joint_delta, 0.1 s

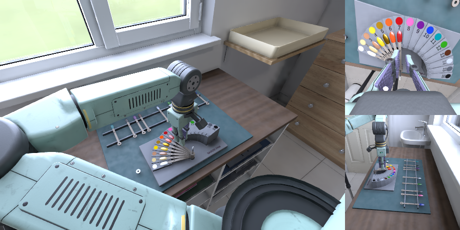R joints -47 106 86 133 76 82 84, 552 -125 85, 0 0 -100, 18 -98 0, 14. Torso joints 610. Base. Camera 273 91 546, 60 -38 -70, -57 -82 -3

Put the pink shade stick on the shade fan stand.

R560507495426484519536500 B500500500
